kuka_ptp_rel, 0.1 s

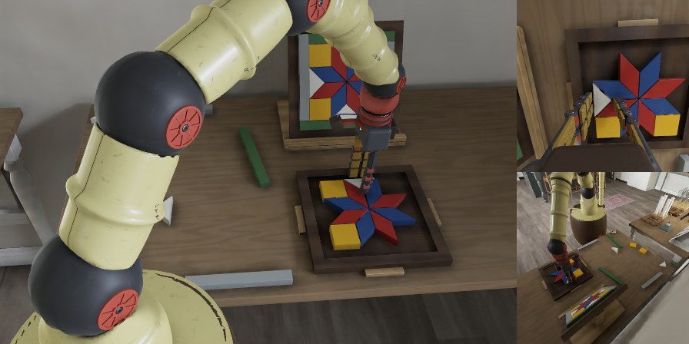R joints 47 35 30 72 0 43 43, 486 -485 53, 0 0 -100, -100 0 0, 44. Torso joints 237. Base. Camera -317 -177 870, 72 -6 -70, -8 -100 0

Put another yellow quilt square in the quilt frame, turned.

PTP_REL {A1 -0.08, A2 -0.48, A3 -0.02, A4 0.31, A5 0.00, A6 0.18, A7 0.08}
